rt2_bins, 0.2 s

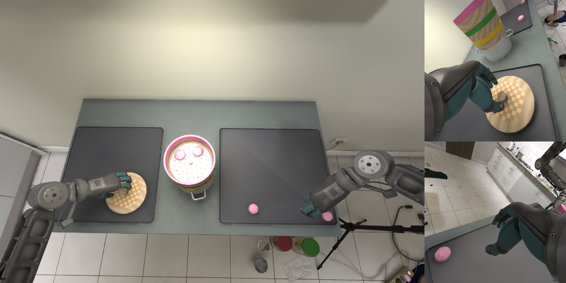R 264 -331 136, -5 -2 -100, -58 81 2, 55, tips 14 12 125, 24 82 125, 6 82 125, -10 40 66. L 315 334 75, 0 0 -100, -49 87 0, 47, tips 15 -15 124, 21 -78 125, 3 -77 125, -12 -78 122. Base. Head 0 69. Camera 216 0 818, 36 0 -93, 0 -100 0

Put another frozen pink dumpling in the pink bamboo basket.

0 116 94 112 124 131 118 108 128 128 128 128 128 128 128 128 128 128 128 128 128 128 128 128 128 128 130 128 128 128 128 128 128 128 128 128 128 128 128 128 128 128 128 128
